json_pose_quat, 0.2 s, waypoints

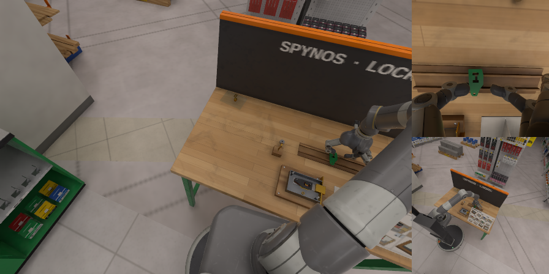R 607 -311 900, 0 -3 -100, -11 -99 3, 39, tips 0 -33 158, 30 124 157, 0 30 160, -30 125 157. Base. Head 17 58. Camera 6 177 1735, 51 16 -84, 29 -96 0
{"arm": {"position": [0.607, -0.311, 0.900], "rotation": [0.016, 0.998, -0.056, -0.001], "gripper": 0.039, "thumb": [0.000, -0.033, 0.158], "index": [0.030, 0.124, 0.157], "middle": [0.000, 0.030, 0.160], "ring": [-0.030, 0.125, 0.157]}, "base": [0.000, 0.000, 0.000], "head": [0.297, 1.004]}

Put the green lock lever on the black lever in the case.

{"arm": {"position": [0.607, -0.307, 0.889], "rotation": [0.016, 0.999, -0.042, -0.001], "thumb": [0.000, -0.032, 0.158]}}
